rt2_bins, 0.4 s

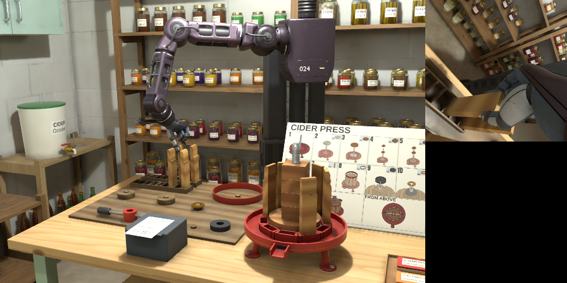R 78 -476 147, 16 27 -95, -87 50 0, 18, tips 13 18 104, 12 60 105, 6 37 58, -8 34 52, -17 33 47. Base. Camera 1704 -542 526, -97 11 -22, 12 99 -2

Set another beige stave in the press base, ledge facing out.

0 128 128 146 128 128 128 246 128 128 128 128 128 128 128 128 126 128 128 125 128 129 126 128 128 128
